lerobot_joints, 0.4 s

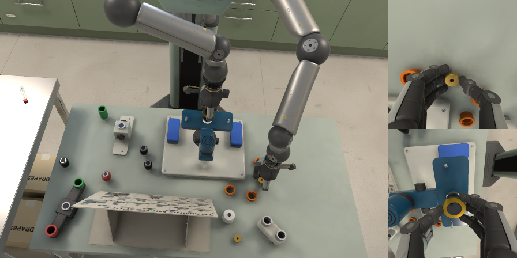R joints 101 -3 -110 93 -68 12 5, 445 81 210, -3 0 -100, -100 -1 3, 39, tips 0 -26 144, 23 22 145, 0 32 147, -23 21 145. L joints 81 28 -124 57 -53 12 -54, 615 308 18, 0 -1 -100, 100 0 0, 23, tips 0 20 144, 23 -15 146, 0 -20 147, -23 -16 146. Torso joints 783. Base. Camera 1149 10 1182, -54 2 -84, -4 100 5
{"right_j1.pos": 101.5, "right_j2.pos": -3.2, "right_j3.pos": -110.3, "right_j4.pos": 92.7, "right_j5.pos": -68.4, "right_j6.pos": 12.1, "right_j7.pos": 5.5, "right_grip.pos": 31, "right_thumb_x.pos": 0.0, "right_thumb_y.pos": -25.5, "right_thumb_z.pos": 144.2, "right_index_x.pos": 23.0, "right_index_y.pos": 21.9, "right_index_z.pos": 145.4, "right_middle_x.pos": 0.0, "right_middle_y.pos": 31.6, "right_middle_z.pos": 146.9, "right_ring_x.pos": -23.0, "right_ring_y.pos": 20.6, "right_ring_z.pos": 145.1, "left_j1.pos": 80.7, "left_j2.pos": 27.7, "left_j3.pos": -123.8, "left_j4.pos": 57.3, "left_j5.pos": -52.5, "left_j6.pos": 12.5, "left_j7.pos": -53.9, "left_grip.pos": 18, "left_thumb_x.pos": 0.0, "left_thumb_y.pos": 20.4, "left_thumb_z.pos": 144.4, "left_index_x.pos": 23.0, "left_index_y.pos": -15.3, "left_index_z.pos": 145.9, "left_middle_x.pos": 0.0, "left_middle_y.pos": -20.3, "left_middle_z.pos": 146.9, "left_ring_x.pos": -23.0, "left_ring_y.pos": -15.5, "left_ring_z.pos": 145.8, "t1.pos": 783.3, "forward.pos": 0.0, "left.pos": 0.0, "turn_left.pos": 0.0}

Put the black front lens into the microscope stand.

{"right_j1.pos": 100.5, "right_j2.pos": -2.9, "right_j3.pos": -110.9, "right_j4.pos": 92.5, "right_j5.pos": -67.6, "right_j6.pos": 11.4, "right_j7.pos": 5.0, "right_grip.pos": 20, "right_thumb_x.pos": 0.0, "right_thumb_y.pos": -6.5, "right_thumb_z.pos": 137.9, "right_index_x.pos": 23.0, "right_index_y.pos": 14.7, "right_index_z.pos": 143.5, "right_middle_x.pos": 0.0, "right_middle_y.pos": 11.7, "right_middle_z.pos": 141.9, "right_ring_x.pos": -23.0, "right_ring_y.pos": 15.3, "right_ring_z.pos": 143.3, "left_j1.pos": 80.7, "left_j2.pos": 27.7, "left_j3.pos": -123.8, "left_j4.pos": 57.3, "left_j5.pos": -52.5, "left_j6.pos": 12.5, "left_j7.pos": -53.9, "left_grip.pos": 7, "left_thumb_x.pos": 0.0, "left_thumb_y.pos": 16.6, "left_thumb_z.pos": 143.3, "left_index_x.pos": 23.0, "left_index_y.pos": -15.1, "left_index_z.pos": 145.9, "left_middle_x.pos": 0.0, "left_middle_y.pos": -13.7, "left_middle_z.pos": 145.2, "left_ring_x.pos": -23.0, "left_ring_y.pos": -15.7, "left_ring_z.pos": 145.8, "t1.pos": 783.4, "forward.pos": 0.1, "left.pos": 0.0, "turn_left.pos": 0.0}
